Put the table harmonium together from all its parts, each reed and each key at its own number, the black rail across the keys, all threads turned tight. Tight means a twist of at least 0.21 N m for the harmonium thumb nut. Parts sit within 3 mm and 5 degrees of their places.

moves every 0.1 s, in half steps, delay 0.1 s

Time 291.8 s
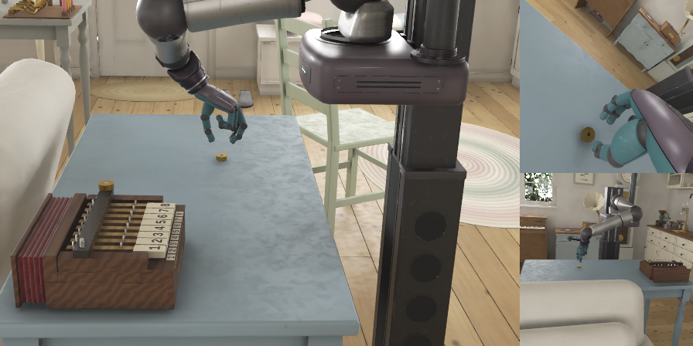C521 R481650687500600499599500512034t515522624i524571625m507572625r490540566l478539560e459563600

hold
hold
hold
hold
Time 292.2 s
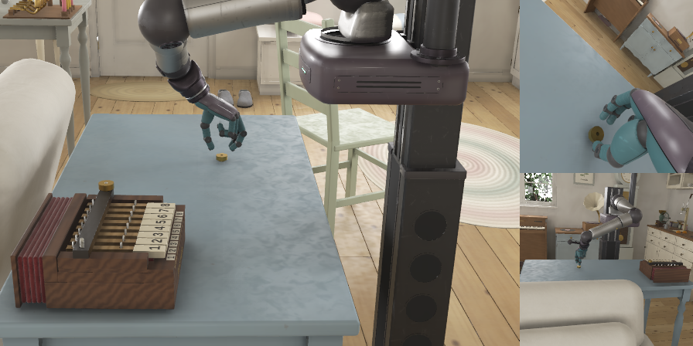C521 R481654688500600500599500516034t515522624i524571625m507572625r490540566l478539560e460565601

R501508496
R501518496501500498500
R499526494
R501530496t500504500i500496500m500495500
R501526498
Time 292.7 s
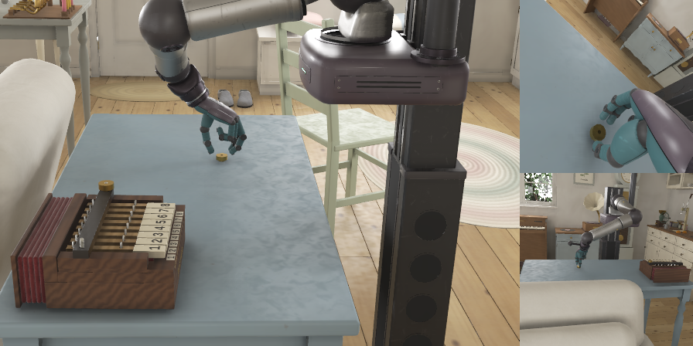C521 R481657687500600500599500516034t515522624i524571625m507572625r490540566l478539560e460567600

R503520500i500496500m500495500
R502512501t500503500i500497500
Ri500496500m500495500
R503504500t499502500i500496500
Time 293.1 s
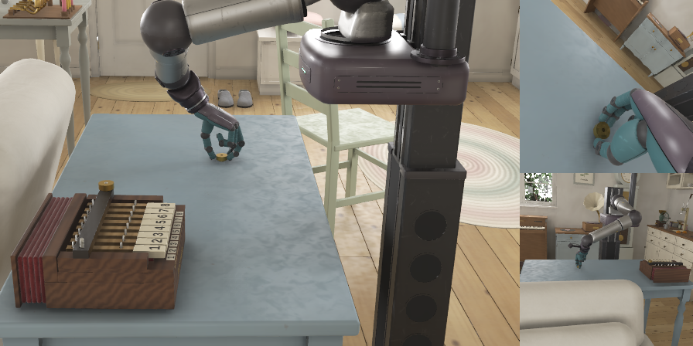C521 R481660687501600500599499516024t516527624i524566625m507566625r490540566l478539560e461569601

Rt499500500i500496500m499500500
Rt500501500i499500500m500499500
Rt501509498i499498499m500496498r500500498l501500498
Rt502515496i499495498m500493497r500500497
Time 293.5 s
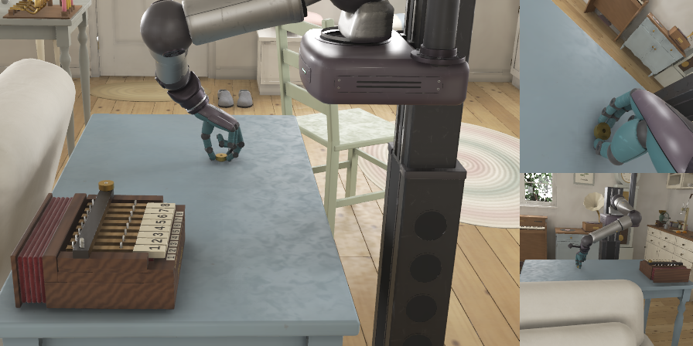C521 R481661687501600500599499516023t515526624i523564625m506564625r490540566l478539560e461569601

R500496500t501512497i500496499m499495498l501500497
R500484500i500495499m499494499r500500497l501500497
R501466498r500500497
R498434486i499494499m500494498r500500497l501500498e495466471
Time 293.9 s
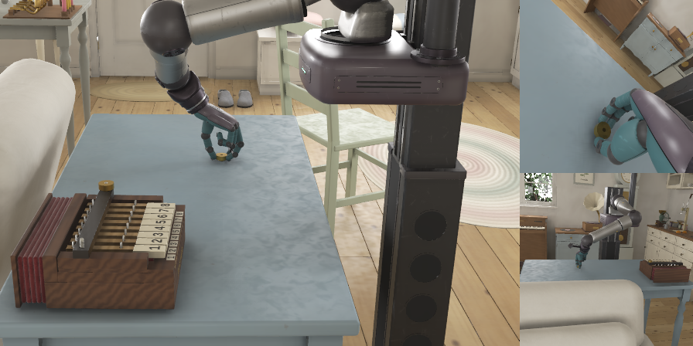C521 R481660687501600500599499516020t515528624i524564625m506563625r490540562l479539556e461569601

R492406468500504500500t501512497i499494498m500493497r500500497l500500498
R482392432500508500500l500500498
R473392399500512500500t501513497i499493498r500501497l500500498
R467406369500514500500t501515496m500493497l500501498
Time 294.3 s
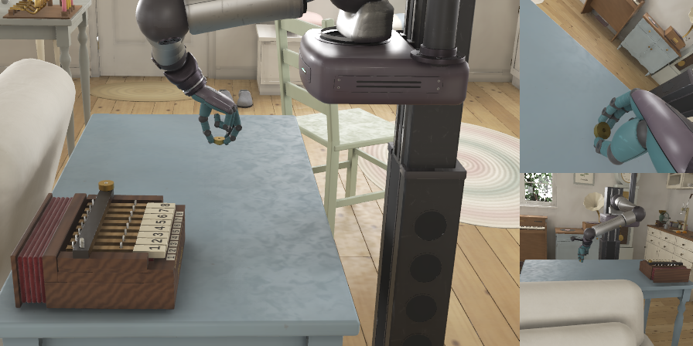C521 R479647682500600500599500514020t515528624i523564625m506563625r490540559l479539554e460562595

R462422352500516500500t501516496i499493498m500492497
R461438341500518500500i499492498r500501499l500501499e540446376
R459450337500520500500l500501499
R457460333497520500500
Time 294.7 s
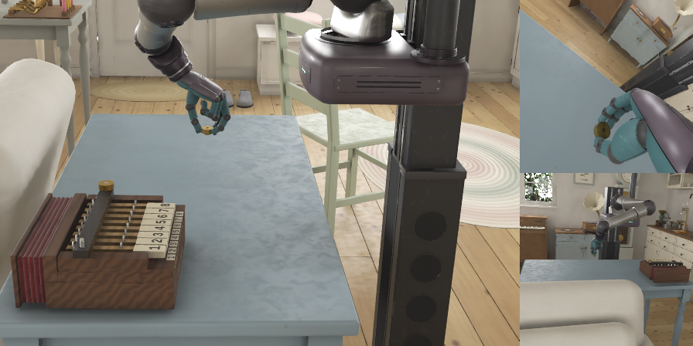C521 R473635659500600501600500506020t516528624i524564625m506563625r490541557l479540552e463551577

R458468331497520500500r499501499l500501499
R457474330497520500500e559456406
R457478330498520499500e561462413
R457480330498520499500e561466423
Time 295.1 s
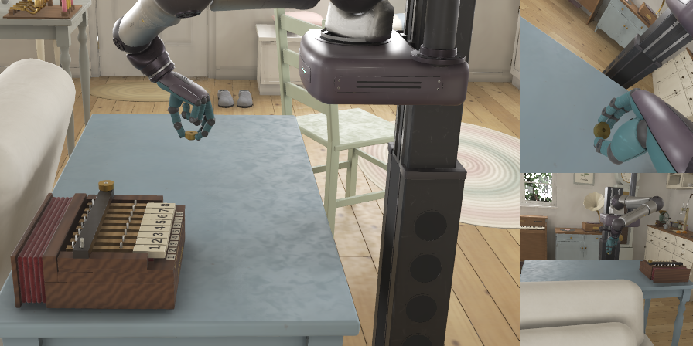C521 R466630634500600501600500495020t516528624i524564625m506563625r490542556l478541551e472544561

R454484330498518499500e560468431
R454486330499518502500e556472440
R457488330499520502500e552476447
R455490329499520502500
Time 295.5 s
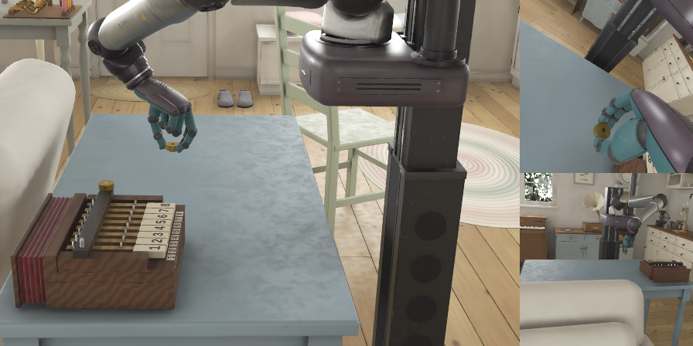C521 R459627608500600501599500485020t516528624i524564625m506563625r490542556l478541551e481539549

R457492330497520500500
R455494329497520500500
R457496330497520500500
R454496330499520502500e526494480
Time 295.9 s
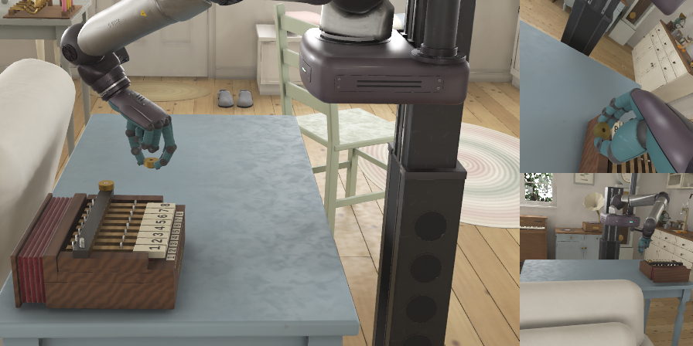C521 R452626582500600501597500475020t516528624i524564625m506563625r490542556l478541551e488536542

R455496329500520500500e521502483
R455498329499520502500e513512487
R455498329497520500500
R457500330497520500500
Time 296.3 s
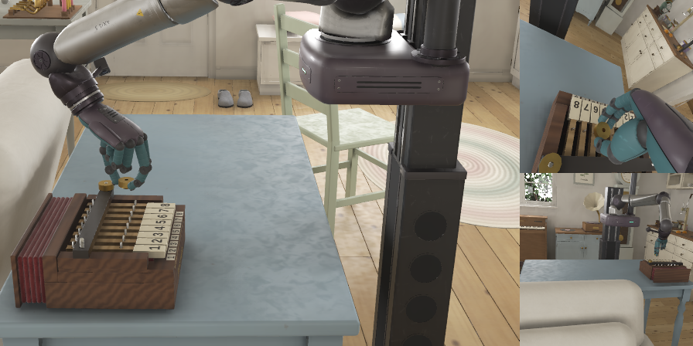C521 R445626556500600501594500465020t516528624i524564625m506563625r490542556l478541551e492535539

R455500331497520500500
R456502340499518502500
R461506354499516502500
R472512391499514502500
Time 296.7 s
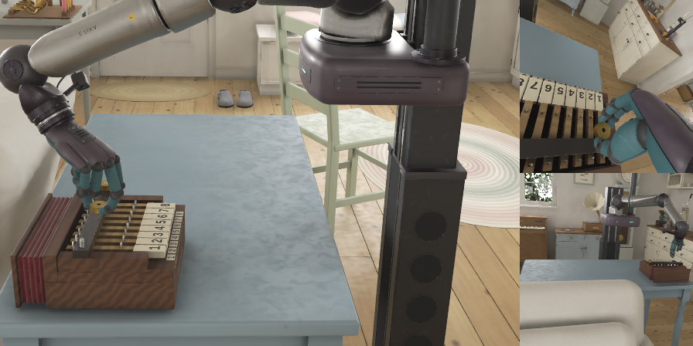C521 R439626533501600501590500457020t516528624i524564625m506563625r490542556l478541551e491538539

R480516428
R490514464
hold
hold
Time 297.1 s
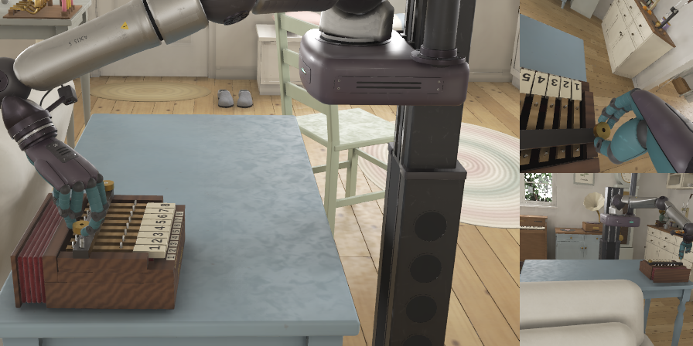C521 R435628518501600501588500452020t516528624i524564625m506563625r490542556l478541551e488542541

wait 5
R502498504
hold
hold
R502500504
R503502502497500500500
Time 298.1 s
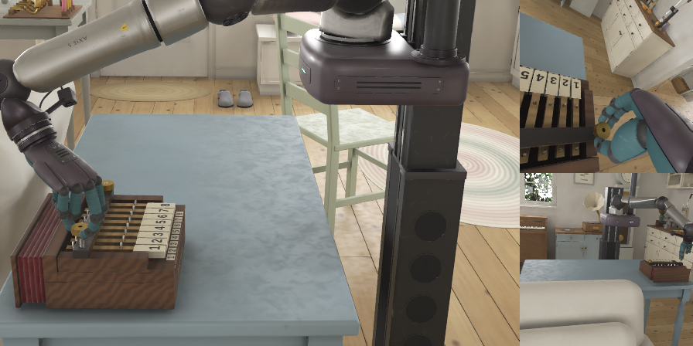C521 R435629518500600500588500452020t516528624i524564625m506563625r490542556l478541551e488543542

R503504502
R503504502
R503504502
R503504502
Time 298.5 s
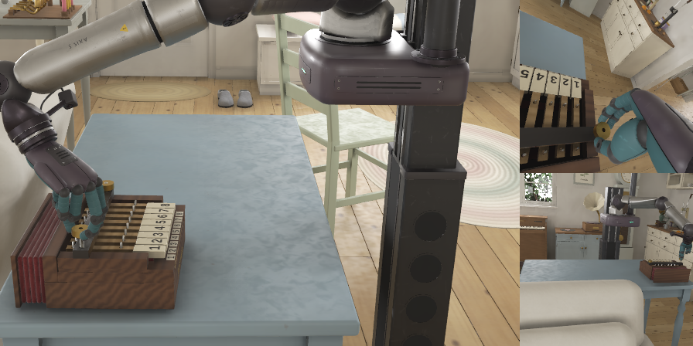C521 R435630518500600500588500452020t516528624i524564625m506563625r490542556l478541551e488543542

R502506501
R502506501
R502510501
R502498501
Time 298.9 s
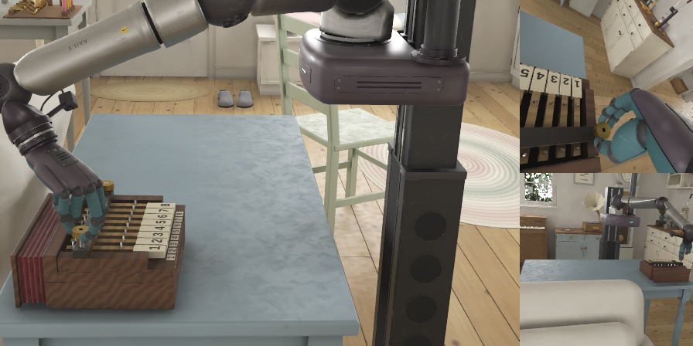C521 R435631518500600499588500452019t516528624i524563625m506562625r490542556l478541551e488544542

hold
hold
hold
hold
hold
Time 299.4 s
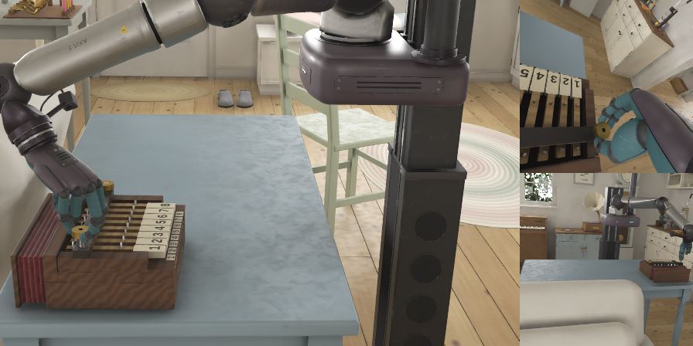C521 R435630518500600499587500452019t516528624i524563625m506562625r490542556l478541551e488544542

hold
R503496502
R504494501502500501500
hold
R503494500
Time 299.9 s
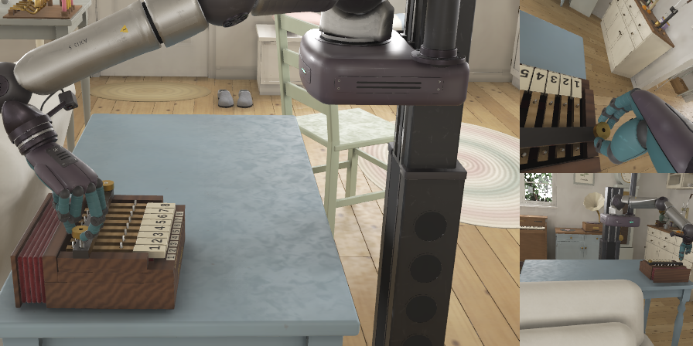C521 R435630518500600500588500452019t516528624i524564625m506562625r490542556l478541551e488543542

hold
R502498501
R502500504
R502502504
R503504502
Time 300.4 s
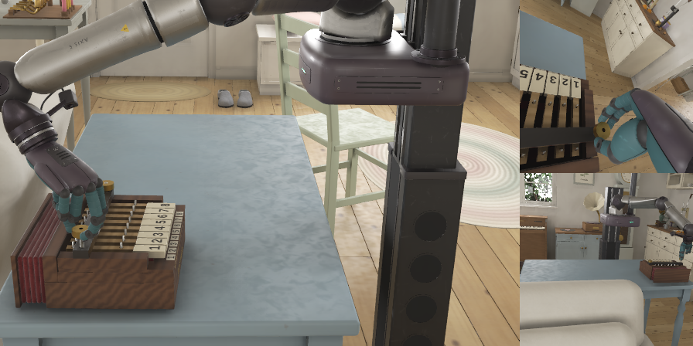C521 R435630518500600500588500452019t516528624i524564625m506562625r490542556l478541551e488543541

R502504501
R502504501
R502508501
R502510504
